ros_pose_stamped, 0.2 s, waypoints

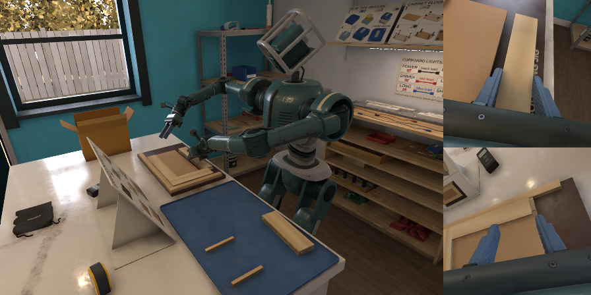R 468 -432 129, 71 19 -67, 0 -96 -27, 54. L 372 -297 40, 0 -78 -63, -100 0 0, 44. Base. Camera 901 834 626, -48 -78 -40, -85 53 -3
right_pose: {position: {x: 0.4679, y: -0.4318, z: 0.1292}, orientation: {x: -0.913, y: 0.052, z: -0.384, w: 0.126}}
right_gripper: {position: 0.0544}
left_pose: {position: {x: 0.3721, y: -0.2968, z: 0.0405}, orientation: {x: 0.637, y: -0.638, z: 0.305, w: 0.305}}
left_gripper: {position: 0.0442}
base: {forward: 0.0000, left: 0.0000, turn_left: 0.000}

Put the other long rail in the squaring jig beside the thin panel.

right_pose: {position: {x: 0.4679, y: -0.4313, z: 0.1296}, orientation: {x: -0.913, y: 0.052, z: -0.384, w: 0.126}}
left_pose: {position: {x: 0.3732, y: -0.2951, z: 0.0405}, orientation: {x: 0.640, y: -0.637, z: 0.305, w: 0.304}}
left_gripper: {position: 0.0343}
